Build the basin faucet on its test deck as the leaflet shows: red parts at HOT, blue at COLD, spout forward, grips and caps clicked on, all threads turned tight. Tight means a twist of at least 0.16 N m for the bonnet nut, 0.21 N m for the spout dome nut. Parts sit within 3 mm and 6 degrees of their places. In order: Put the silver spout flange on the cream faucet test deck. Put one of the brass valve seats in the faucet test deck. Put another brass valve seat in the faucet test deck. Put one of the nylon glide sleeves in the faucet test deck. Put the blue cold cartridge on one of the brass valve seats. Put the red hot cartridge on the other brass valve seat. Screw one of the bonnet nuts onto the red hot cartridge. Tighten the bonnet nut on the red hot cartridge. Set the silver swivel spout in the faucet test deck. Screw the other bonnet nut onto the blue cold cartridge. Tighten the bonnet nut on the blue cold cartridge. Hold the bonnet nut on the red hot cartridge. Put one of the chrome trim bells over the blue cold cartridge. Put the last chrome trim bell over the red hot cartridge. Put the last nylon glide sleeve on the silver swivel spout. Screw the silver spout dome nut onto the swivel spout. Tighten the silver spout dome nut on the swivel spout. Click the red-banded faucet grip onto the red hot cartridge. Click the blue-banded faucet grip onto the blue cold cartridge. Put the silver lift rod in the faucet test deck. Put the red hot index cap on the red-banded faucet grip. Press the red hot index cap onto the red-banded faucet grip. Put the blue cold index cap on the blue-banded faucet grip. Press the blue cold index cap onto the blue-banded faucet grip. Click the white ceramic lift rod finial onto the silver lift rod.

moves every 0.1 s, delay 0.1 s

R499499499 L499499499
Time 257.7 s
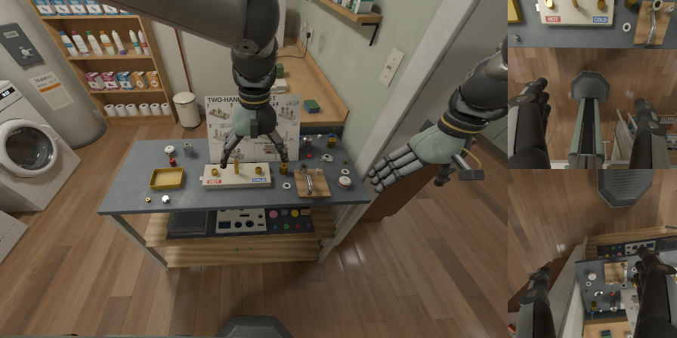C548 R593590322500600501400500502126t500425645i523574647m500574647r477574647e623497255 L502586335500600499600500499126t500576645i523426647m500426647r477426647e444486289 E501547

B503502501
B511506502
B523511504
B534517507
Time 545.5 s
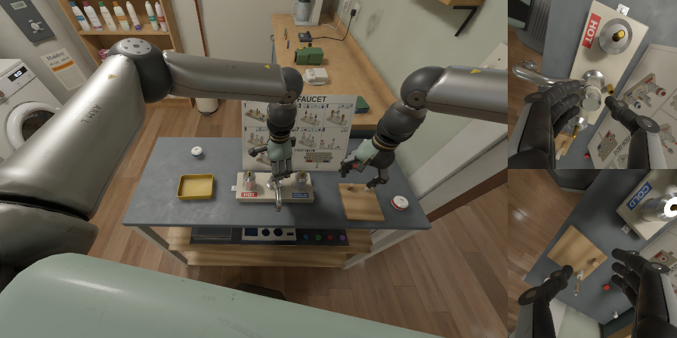C554 R586630337500600500430500571059t500461645i523537646m500538647r477537647e623531279 L521639349502600494462506592038t500528645i523473647m500472647r477473647e454543330 E511553

L498500498500441499500e491510501
L498499498500442499500e494502500
L499499497500444499500
L499499498499443499500e499503500
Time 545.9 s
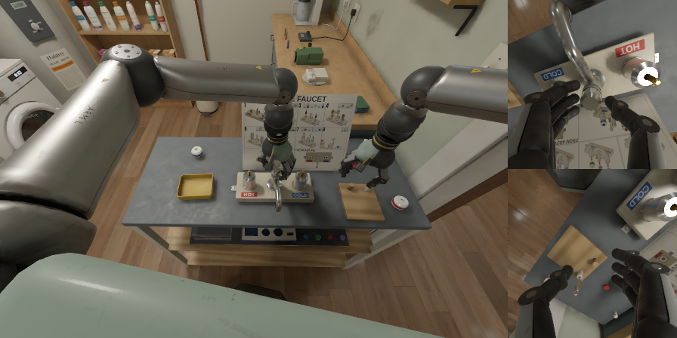C554 R586629337500600500429500571059t500461645i523537646m500538647r477537647e623531279 L521638349506600498405506530038t500528645i523473647m500472647r477473647e449545331 E511553

L499499498499444499500e501501500
L499499498500444500500e504497500
L499500497499443500500e508495499
L500498498500443499500e508493499
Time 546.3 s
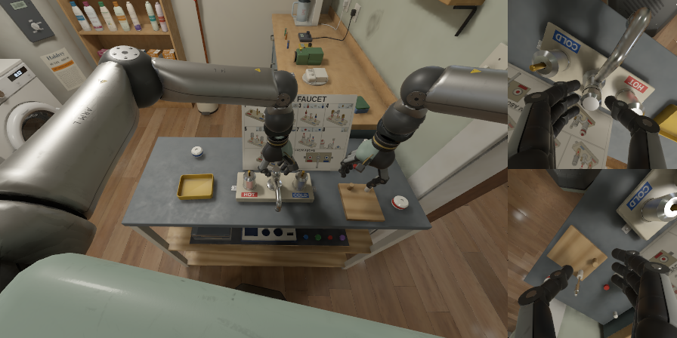C554 R586630337500600500430500571059t500461645i523537646m500538647r477537647e623531279 L521639349505600503414506449038t500528645i523473647m500472647r477473647e449546331 E511553

L500499498500449499500t500497500i500504500m500504500r500504500e508495499
L501499498500459500500t500495500i500505500m500506500r500505500e509494499
L500500499500472500500i500505500r500505500
L499499499500487500500t500495500i500505500m500506500r500505500
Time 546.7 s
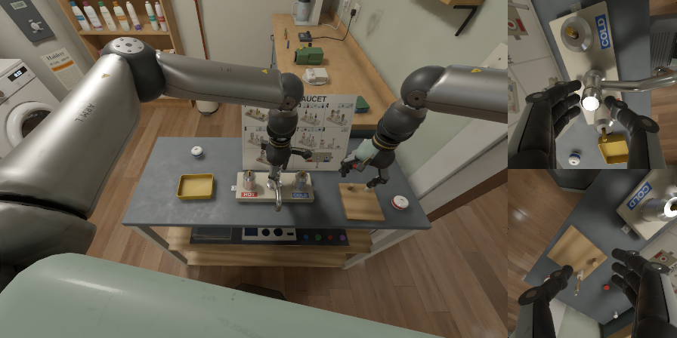C554 R586629337500600500430500571059t500461645i523537646m500538647r477537647e623531279 L521639349502600505471506404034t500527645i523476647m500475647r477476647e452543331 E511553

Lt500499500i500501500m500502500r500501500
Lt500494498i500503499m500504498r500503499
Lt500489496i500505498m500507497r500505498
Lt500494498i500502499m500505498r500502499
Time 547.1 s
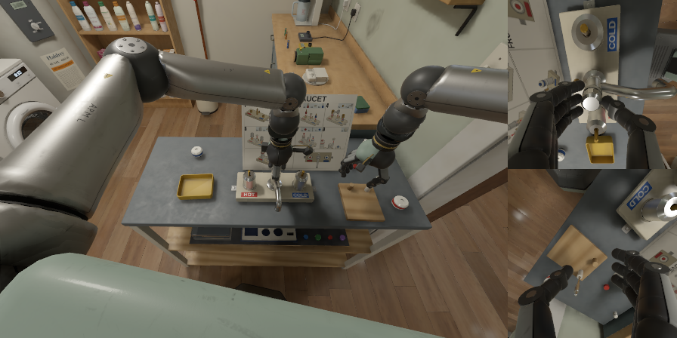C554 R586629337500600500430500571059t500461645i523537646m500538647r477537647e623531279 L521639349501600506482506402027t500522644i523480646m500477647r477480646e453543330 E511553

L499499499500503500500t500493498i500503499m500507498r500503499
L499499500500518500500m500508498r500501500
L498499500500535500500e498491499
L498499500500547500500i500501500
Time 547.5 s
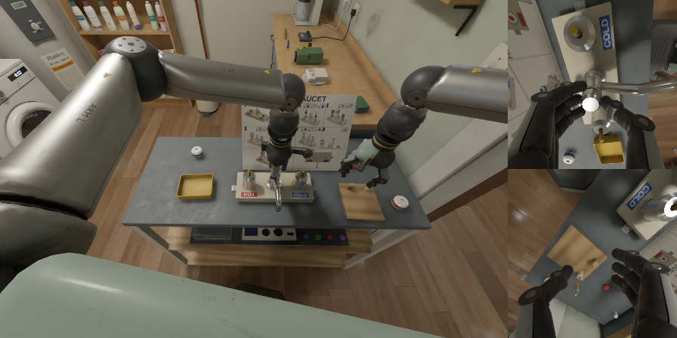C554 R586629337500600500430500571059t500461645i523537646m500538647r477537647e623531279 L521639348502600505464505407025t500521644i523483645m500477647r477483645e452542330 E511553

L498499501500555500500t500493498i500501500m500508498r500501500
L498499501500559500500t500492498i500502500m500509498r500502500e498488499
L498499501500560500500t500490497m500510498r500503500
L499499501501560500500t500489496i500502499r500503499e507485497
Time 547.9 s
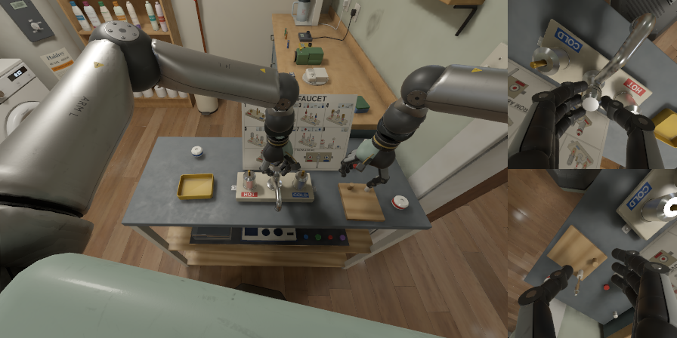C554 R586629337500600500430500571059t500461645i523537646m500538647r477537647e623531279 L520639349505600502407505463025t500520644i523485645m500477647r477484645e451538330 E511553

L499499501501559500500t500489496i500503499m500512497r500503499
L500499501500560500500t500491497i500502500m500511497
L500499500500560500500t500493498i500500501m500510498r500500501e517484494
L501499500500560500500t500494498m500509498r500499501
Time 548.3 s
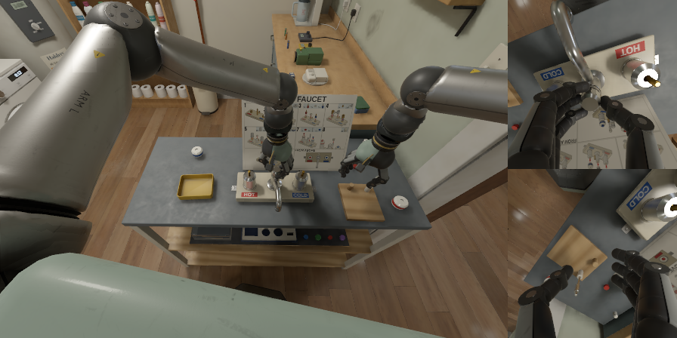C554 R586629337500600500430500571059t500461645i523537646m500538647r477537647e623531279 L520639349505600496413506548025t500519644i523487645m500477647r477487644e454531329 E511553

L501499499501559501500t500495499i500498501r500498501
L501499499501559501500t500496499m500508498r500498500
L501499499500559500500t500497499i500498500m500507498r500498500e524486490
L501500499500559500500t500497499i500498500r500498500
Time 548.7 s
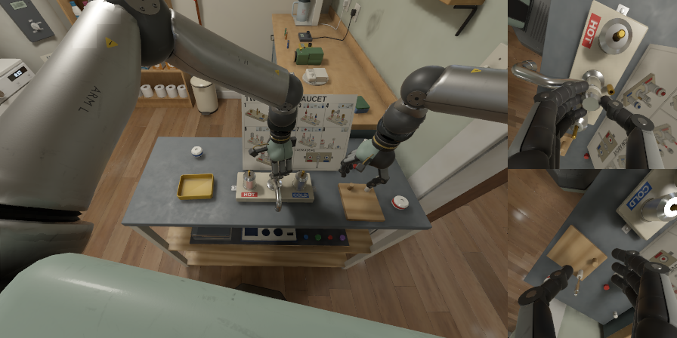C554 R586629337500600500430500571059t500461645i523537646m500538647r477537647e623531279 L521639350500600494482506598025t500520644i523485646m500477647r477485645e462524325 E511553

L500500498501558500500t500498500m500506499r500498501e515497495
L500499498501558500500t500497499m500507498e503510503
L500500498500559500500t500495499e499516506
L499500499501559501500e499514505
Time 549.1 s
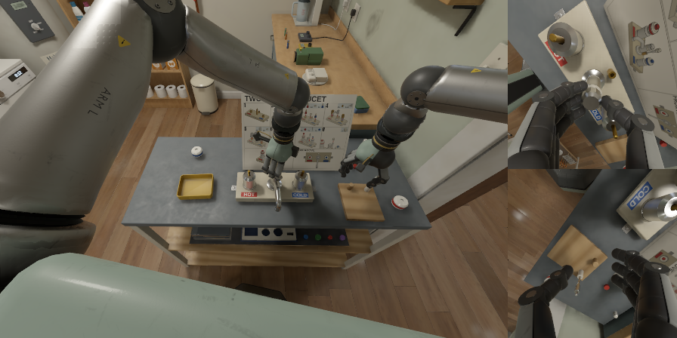C554 R586629338500600500430500571059t500461645i523537646m500538647r477537647e623531279 L521639349496600495564506577026t500521645i523484646m500478647r477483646e468522323 E511553

L499499499501559501500t500496499e500509503
L499499498501560500500e500503501
L499499498500560500500t500497499m500506499e501499499
L498499498500560500500t500498499e500497499
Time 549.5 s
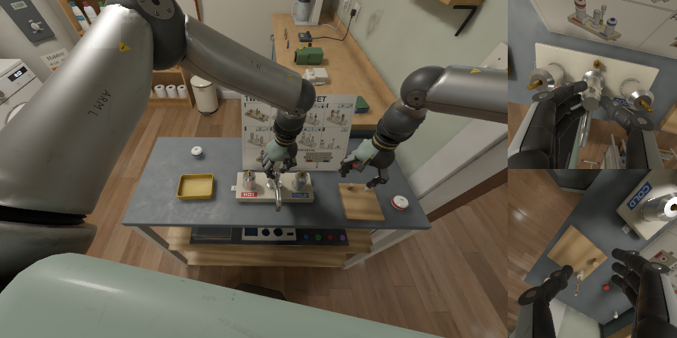C554 R586629337500600500430500571059t500461645i523537646m500538647r477537647e623531279 L521639349494600500600506500025t500520645i523484646m500477647r477483646e467525325 E511553

L498499498501560500500
L498500498501560500500
L498500498500559501500m500505499
L498499498500550501500t500499500m500502500e498497499
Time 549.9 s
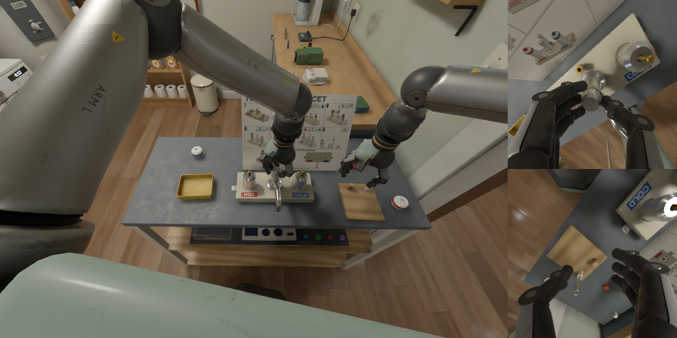C554 R586629337500600500430500571059t500461645i523537646m500538647r477537647e623531279 L521639349497600505563506422026t500521645i523484646m500477647r477483646e467521323 E511553

L498499499500538500500t500501500m500499500
L499500499500521499500i500499500r500499500
L499499499500508500500t500501500i500498500m500499499r500498500
Lt500501500
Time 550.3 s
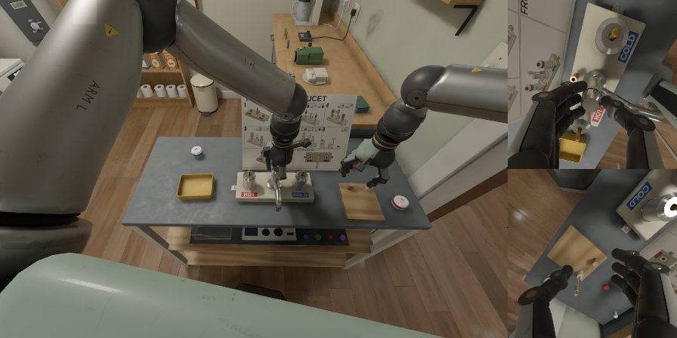C554 R586629337500600500430500571059t500461645i523537646m500538647r477537647e623531279 L521639349499600506521506402029t500523645i523483646m500475648r477483646e466518322 E511553

Lt500503500i500497500m500498500r500496500
Lt500506500i500492500m500495500r500492500
hold
Li500493501m500498499
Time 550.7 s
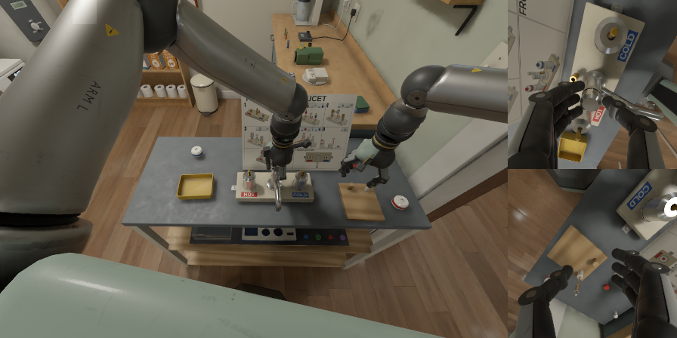C554 R586629337500600500430500571059t500461645i523537646m500538647r477537647e623531279 L521639349499600506520506402036t500526645i523478646m500472647r477477646e467518322 E511553

L499499499500497500500m500501499
L500500499500482499500
L501500499500466499500m500502500r500499500
L501500500500453500500
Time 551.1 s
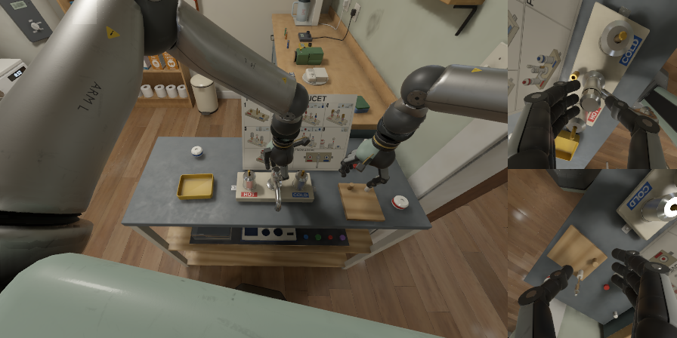C554 R586629338500600500430500571059t500461645i523537646m500538647r477537647e623531279 L521639349498600505538505408039t500529645i523473647m500472646r477474646e466519323 E511553

L501499500500445500500m500501500
L501499501500442499500
L500500501500442499500
L499500501500441500500
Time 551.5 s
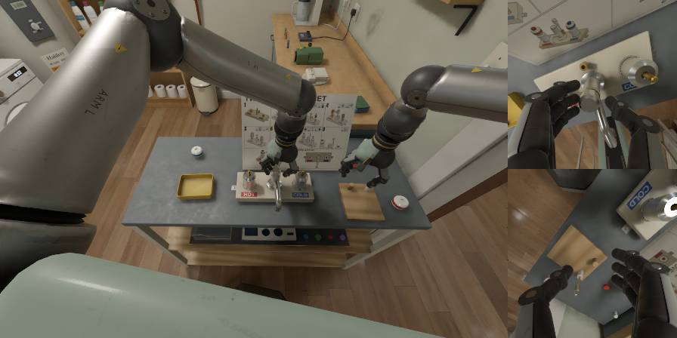C554 R586629337500600500430500571059t500461645i523537646m500538647r477537647e623531279 L522639349495600502593505464038t500529645i523473647m500473647r477473646e465526325 E511553

L499500501500442500500
L499500501500442499500
L498500501500442499500
L496499502499441500500e494515504
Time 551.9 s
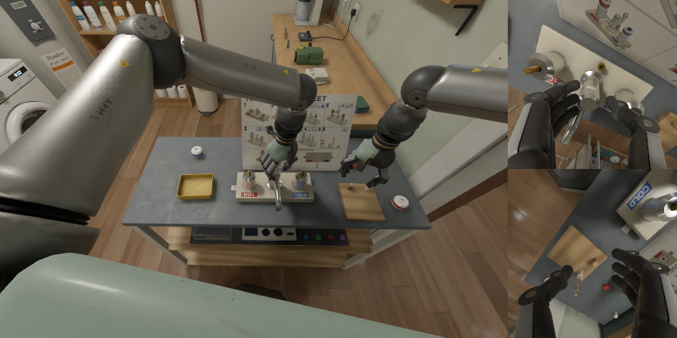C554 R586629337500600500430500571059t500461645i523537646m500538647r477537647e623531279 L522639350495600498587505548039t500529645i523473647m500472647r477473646e463535328 E511553

L496499501499441500500e496507502
L497499500500441499500e493506502
L496499499500441499500m500502500e488508503
L495499499500442500500m500501500e487508503
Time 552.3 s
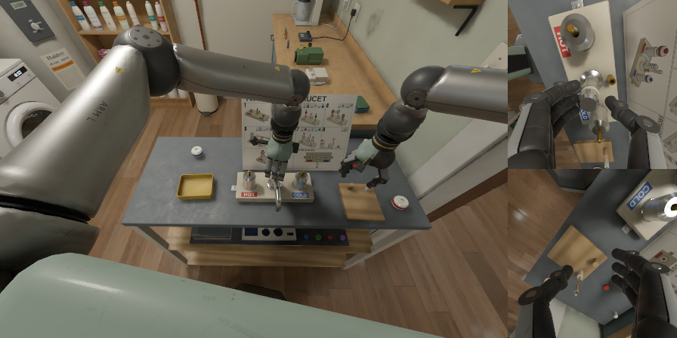C554 R586629337500600500430500571059t500461645i523537646m500538647r477537647e623531279 L521639350499600494518506598038t500529645i523473647m500472647r477473646e459539329 E511553

L495500499500442500500e487511503
L496500499500442499500e486515503
L497499498499442499500e488514502
L497499497499443500500e492506501
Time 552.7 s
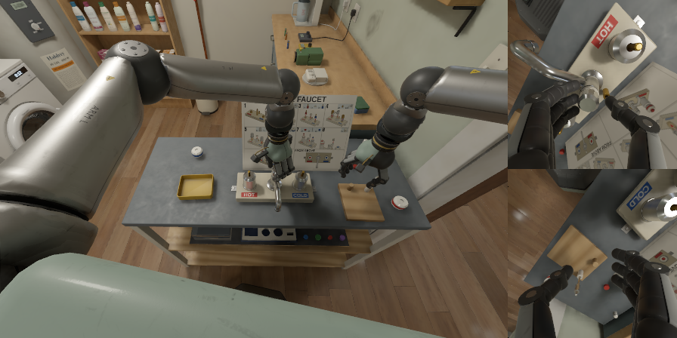C554 R586630337500600500430500571059t500461645i523537646m500538647r477537647e623531279 L520640350503600496436506577039t500529645i523473647m500472647r477473646e453544331 E511553

L497499496500444500500e492504501
L498498497500444499500e492507501
L498500496500445499500e496503500
L499500496500444500500e501501500
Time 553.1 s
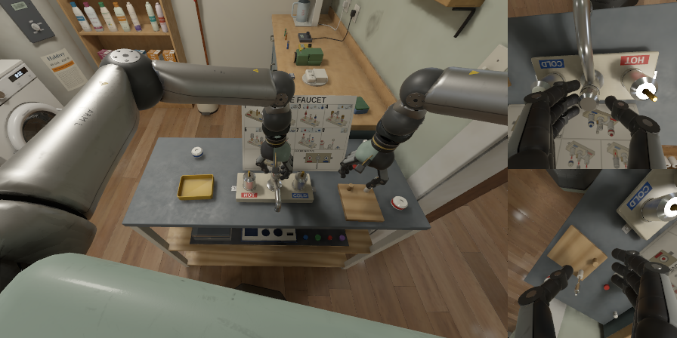C554 R586630337500600500430500571059t500461645i523537646m500538647r477537647e623532279 L520641349506600499400506504039t500529645i523473647m500472647r477473646e448548331 E511553

L500499496499444500500e503499500
L501498496499444499500e507494499
L501500497500445499500e509494499
L501499498500451499500t500496500i500504500r500503500e509494499
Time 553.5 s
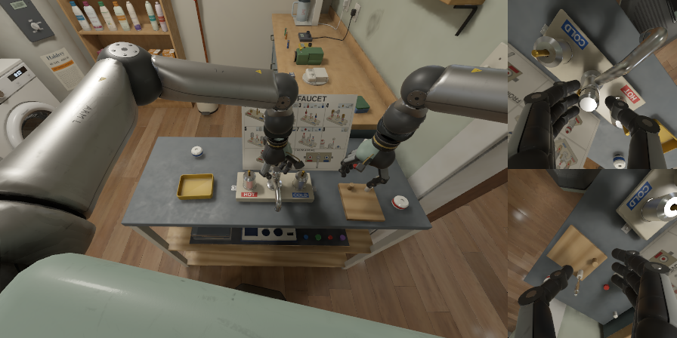C554 R586629337500600500429500571059t500461645i523537646m500538647r477537647e623530279 L520639348504600504430505429038t500529645i523473647m500472647r477473646e449544331 E511553

L500499498500460500500t500495500i500505500r500505500e510495499
L500500498500474500500t500495500i500505500
Lt500495500i500505500r500504500
L499499499500498500500t500495500i500505500r500504500
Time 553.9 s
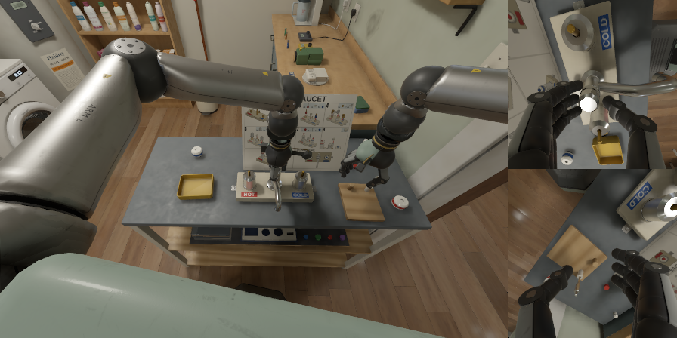C554 R586629337500600500430500571059t500461645i523537646m500538647r477537647e623531279 L521640348502600505473506404034t500524645i523478647m500473647r477477646e452543331 E511553

Lt500495500i500505500r500504500
Lt500495500i500505500r500504500
Lt500495500i500505500r500504500
Lt500495500i500505500r500504500
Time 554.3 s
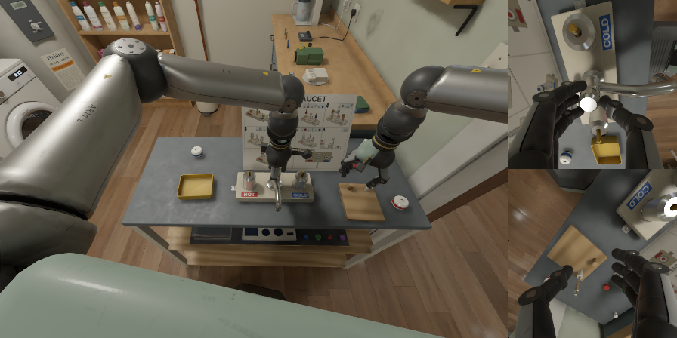C554 R586629337500600500430500571059t500461645i523537646m500538647r477537647e623531279 L521640348501600505474505404029t500519645i523483647m500473647r477482646e452543331 E511553

Lt500501500i500505500r500504500
Lt500501500i500505500r500504500
Li500505500r500504500
Li500505500r500504500
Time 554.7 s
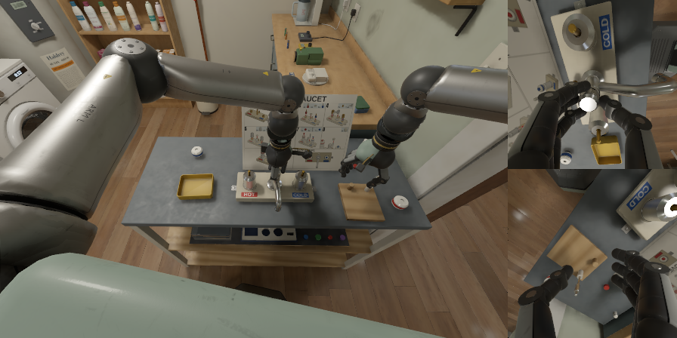C554 R586629337500600500430500571059t500461645i523537646m500538647r477537647e623531279 L521639348501600505473505404028t500519645i523489647m500473647r477486646e452543331 E511553

Li500505500r500505500
L498499499500508499500i500505500r500505500
L498499499500522500500r500505500
L497499500500533500500r500505500e499491499
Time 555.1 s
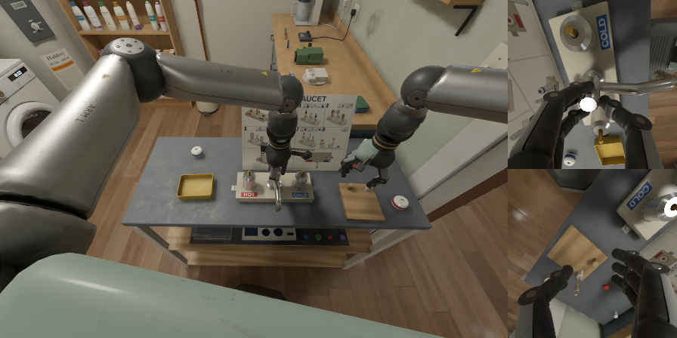C554 R586629337500600500430500571059t500461645i523537646m500538647r477537647e623531279 L520639348502600505465506407029t500519645i523494647m500473647r477491647e451543331 E511553

L497499500500541500500t500498500m500501500r500500499
L497499501501544500500t500485494i500507496m500508498r500504497
L497499501501545500500t500475488i500513493m500514496r500509495
L498499501500545500500t500470484i500515492m500518495r500513494e502491499
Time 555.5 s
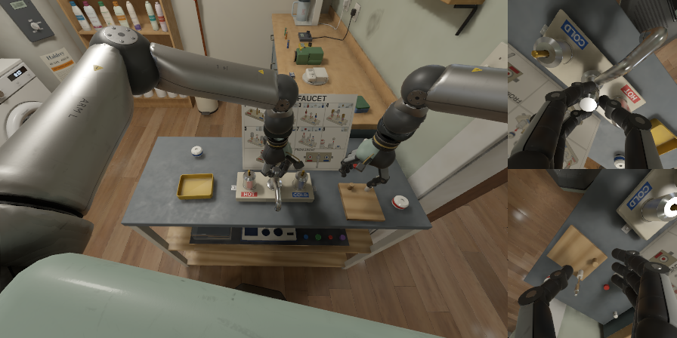C554 R586629337500600500429500571059t500461645i523537646m500538647r477537647e623531279 L520639348505600503418506443025t500517645i523498645m500473647r477495645e450539330 E511553

L499498502500545500500t500472484i500509495m500520494
L501498503500545500500i500502500m500524493r500506498e509487497
L503498502501546500500t500476487i500504499r500504499
L503498502501545500500
